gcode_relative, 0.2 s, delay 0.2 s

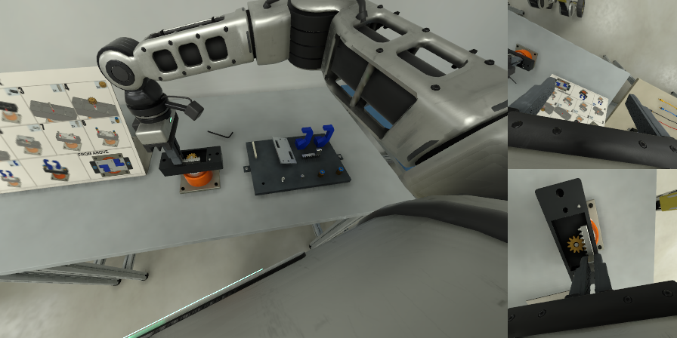R 431 43 127, -8 1 -100, -97 24 8, 8. L 324 392 495, 0 0 -100, 0 100 0, 110. Base. Head -23 54. Camera 107 -28 455, 54 -23 -81, -39 -92 0

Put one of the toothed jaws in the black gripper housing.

T1 G91 G1 X0.1 Y0.0 Z-2.7 A-0.2 B-0.4 C0.0 S0.2
